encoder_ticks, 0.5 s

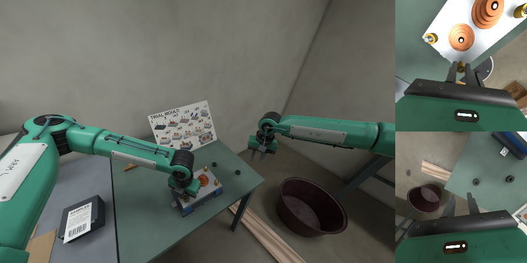R joints 102 52 -110 105 -86 78 -109, 572 -288 156, 0 -1 -100, 34 94 -1, 29. L joints 94 25 -107 122 84 -75 -107, 419 44 105, 1 0 -100, -41 -91 0, 20. Torso joints 634. Base. Camera 143 -2 640, 81 -1 -59, -1 -100 0
3210,2645,796,3246,1071,2939,805,29,3113,2333,831,3441,2999,1192,836,20,634,0,0,2048

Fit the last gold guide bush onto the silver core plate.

3210,2645,796,3246,1071,2939,805,29,3109,2337,827,3443,2992,1196,836,0,634,0,0,2048
